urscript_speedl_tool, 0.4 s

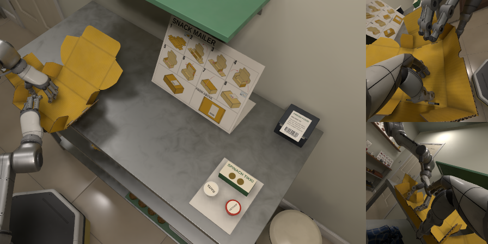R -557 945 622, -9 67 74, -14 -74 66, 104, tips 8 -15 131, 25 113 135, 7 112 136, -11 113 132. L -590 998 744, -16 99 -3, -97 -15 17, 49, tips 13 -19 134, 25 -83 135, 6 -84 135, -11 -84 131. Base. Camera 1872, 0 85 53, 100 0 0

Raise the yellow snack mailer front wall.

speedl(in_tool([-0.045, 0.005, 0.040, 0.72, -0.07, 0.56]), a=5) # right
rq_move(26) # right
set_thumb([0.003, 0.010, 0.001]) # right
set_index([0.000, 0.000, 0.000]) # right
set_middle([0.000, 0.000, 0.000]) # right
set_ring([0.000, 0.000, 0.000]) # right
speedl(in_tool([0.000, 0.002, 0.000, 0.00, 0.00, 0.00]), a=5) # left
rq_move(112) # left
set_thumb([0.000, 0.000, 0.000]) # left
set_index([0.000, 0.000, 0.000]) # left
set_middle([0.000, 0.000, 0.000]) # left
set_ring([0.000, 0.000, 0.000]) # left
set_base([0.000, 0.000, 0.000])
